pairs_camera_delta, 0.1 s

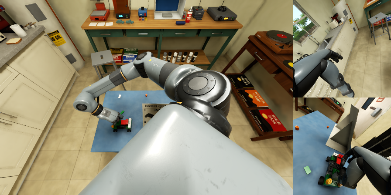R -195 137 624, 0 53 85, 96 25 -15, 3, tips 17 32 107, 25 57 109, 6 45 64, -14 42 57. L -602 287 180, -1 53 85, 72 59 -36, 96, tips 17 13 122, 29 -106 123, 6 -107 125, -18 -107 121. Base. Head -46 58. Camera 719, 0 -53 -85

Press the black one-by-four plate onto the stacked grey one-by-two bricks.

R: position x=-17 y=+16 z=-9 rotation rx=+0.0 ry=-2.4 rz=-3.8 grip=-3 thumb thumb_x=+2 thumb_y=+10 thumb_z=-4 index index_x=-1 index_y=-10 index_z=-6 middle middle_x=+0 middle_y=+0 middle_z=+0 ring ring_x=+0 ring_y=-1 ring_z=+0 | L: position x=+1 y=+0 z=+0 | base forward=+0 left=+0 turn_left=+0.0
